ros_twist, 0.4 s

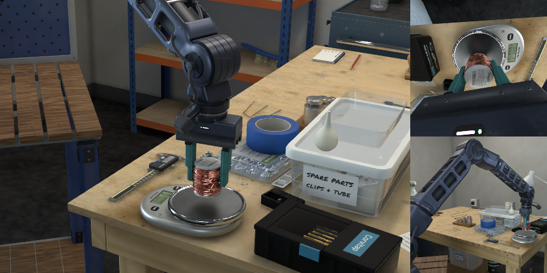R 833 410 91, 0 -1 -100, -57 -82 0, 53. Camera 1918 93 664, -88 25 -40, 27 96 2

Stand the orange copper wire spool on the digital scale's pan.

twist: {linear: {x: 0.001, y: -0.004, z: -0.035}, angular: {x: 0.00, y: 0.00, z: 0.00}}
gripper: {position: 0.043}
